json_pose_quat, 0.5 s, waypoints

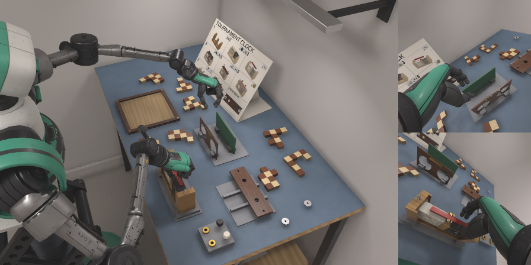R 436 -81 127, 0 4 -100, 100 -3 0, 21, tips 15 29 124, 23 64 126, 6 65 125, -10 41 59, -22 41 53. L 664 167 169, 1 -27 -96, -98 20 -6, 22, tips 15 -28 124, 24 -65 125, 7 -66 125, -10 -40 66, -22 -38 60. Base. Camera 197 -835 1096, 28 66 -70, 92 -39 0
{"right": {"position": [0.436, -0.081, 0.127], "rotation": [0.016, -0.717, -0.697, -0.016], "gripper": 0.021, "thumb": [0.015, 0.029, 0.124], "index": [0.023, 0.064, 0.126], "middle": [0.006, 0.065, 0.125], "ring": [-0.010, 0.041, 0.059], "little": [-0.022, 0.041, 0.053]}, "left": {"position": [0.664, 0.167, 0.169], "rotation": [0.084, 0.622, -0.771, 0.108], "gripper": 0.022, "thumb": [0.015, -0.028, 0.124], "index": [0.024, -0.065, 0.125], "middle": [0.007, -0.066, 0.125], "ring": [-0.010, -0.040, 0.066], "little": [-0.022, -0.038, 0.060]}, "base": [0.000, 0.000, 0.000]}

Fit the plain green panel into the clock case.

{"right": {"position": [0.463, -0.147, 0.177], "rotation": [0.069, -0.659, -0.743, -0.089], "thumb": [0.015, 0.028, 0.124], "index": [0.023, 0.065, 0.126], "ring": [-0.010, 0.041, 0.065], "little": [-0.022, 0.040, 0.058]}, "left": {"position": [0.709, 0.133, 0.147], "rotation": [0.005, 0.697, -0.717, 0.002], "gripper": 0.021, "index": [0.023, -0.065, 0.125], "middle": [0.007, -0.065, 0.125], "ring": [-0.010, -0.041, 0.066], "little": [-0.021, -0.038, 0.060]}, "base": [0.000, 0.000, -0.001]}
